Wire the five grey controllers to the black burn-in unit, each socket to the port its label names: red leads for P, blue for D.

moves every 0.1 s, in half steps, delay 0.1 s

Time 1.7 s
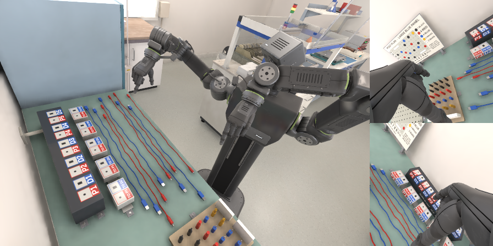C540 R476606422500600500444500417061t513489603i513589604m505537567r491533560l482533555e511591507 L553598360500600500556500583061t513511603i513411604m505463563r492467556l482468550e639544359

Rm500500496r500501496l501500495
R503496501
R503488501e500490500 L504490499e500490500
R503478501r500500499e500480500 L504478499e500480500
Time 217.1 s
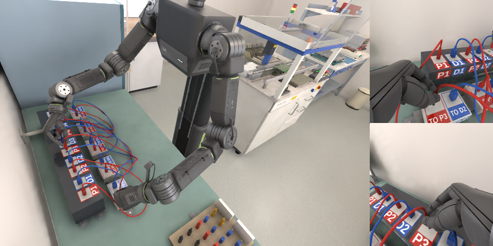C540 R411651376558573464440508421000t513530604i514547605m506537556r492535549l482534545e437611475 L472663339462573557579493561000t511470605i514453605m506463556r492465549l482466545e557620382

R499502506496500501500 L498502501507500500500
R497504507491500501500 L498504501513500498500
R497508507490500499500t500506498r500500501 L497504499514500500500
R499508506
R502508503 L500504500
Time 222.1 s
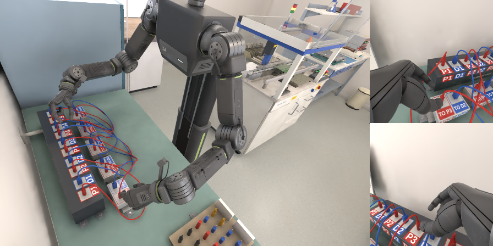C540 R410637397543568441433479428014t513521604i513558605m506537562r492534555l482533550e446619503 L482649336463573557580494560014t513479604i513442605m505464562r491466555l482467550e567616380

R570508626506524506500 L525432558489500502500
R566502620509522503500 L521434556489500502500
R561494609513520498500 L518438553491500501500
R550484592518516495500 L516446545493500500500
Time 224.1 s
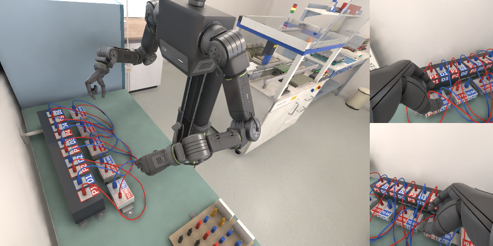C540 R427632430538579452421500439014t513521604i513558605m506537562r492534555l482533550e464617530 L488632351462579549579500561014t513479604i513442605m505464562r491466555l482467550e580614388

done
